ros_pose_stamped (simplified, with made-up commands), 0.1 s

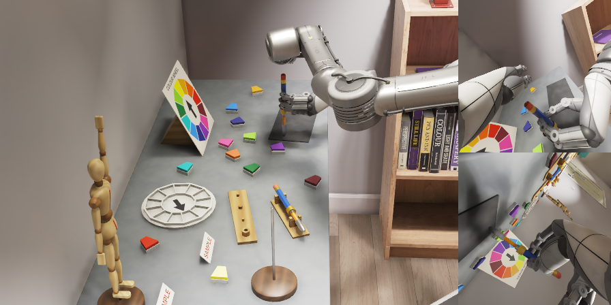R 688 -174 121, 99 -15 -4, 15 99 -6, 8, tips 16 35 134, 25 60 135, 7 59 135, -11 58 131. L 687 -193 180, 4 -23 -97, -22 95 -23, 40, tips 30 -104 101, 29 -155 104, 4 -166 110, -19 -156 106. Base. Camera 400 1544 1025, 22 -82 -52, -97 -23 -5
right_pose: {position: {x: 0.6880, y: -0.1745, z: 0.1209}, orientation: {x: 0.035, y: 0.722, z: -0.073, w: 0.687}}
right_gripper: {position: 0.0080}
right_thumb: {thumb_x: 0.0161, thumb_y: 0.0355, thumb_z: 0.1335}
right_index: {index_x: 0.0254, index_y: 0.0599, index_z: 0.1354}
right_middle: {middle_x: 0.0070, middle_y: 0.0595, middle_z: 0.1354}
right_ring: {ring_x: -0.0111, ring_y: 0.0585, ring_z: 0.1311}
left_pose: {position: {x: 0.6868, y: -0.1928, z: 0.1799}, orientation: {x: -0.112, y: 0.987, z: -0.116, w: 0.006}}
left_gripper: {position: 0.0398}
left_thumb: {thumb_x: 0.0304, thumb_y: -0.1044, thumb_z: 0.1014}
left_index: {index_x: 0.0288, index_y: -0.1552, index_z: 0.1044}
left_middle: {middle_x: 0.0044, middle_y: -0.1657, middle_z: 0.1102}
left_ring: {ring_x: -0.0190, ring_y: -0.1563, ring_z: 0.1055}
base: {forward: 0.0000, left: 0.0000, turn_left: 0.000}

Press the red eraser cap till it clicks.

right_pose: {position: {x: 0.6879, y: -0.1740, z: 0.1208}, orientation: {x: 0.035, y: 0.721, z: -0.073, w: 0.688}}
right_gripper: {position: 0.0000}
right_thumb: {thumb_x: 0.0161, thumb_y: 0.0575, thumb_z: 0.1255}
right_index: {index_x: 0.0225, index_y: 0.0456, index_z: 0.1295}
right_middle: {middle_x: 0.0066, middle_y: 0.0543, middle_z: 0.1331}
right_ring: {ring_x: -0.0110, ring_y: 0.0552, ring_z: 0.1301}
left_pose: {position: {x: 0.6838, y: -0.1971, z: 0.1572}, orientation: {x: -0.097, y: 0.982, z: -0.163, w: 0.014}}
left_gripper: {position: 0.0400}
left_thumb: {thumb_x: 0.0301, thumb_y: -0.1045, thumb_z: 0.1015}
left_index: {index_x: 0.0289, index_y: -0.1545, index_z: 0.1041}
left_middle: {middle_x: 0.0042, middle_y: -0.1657, middle_z: 0.1100}
left_ring: {ring_x: -0.0190, ring_y: -0.1569, ring_z: 0.1051}
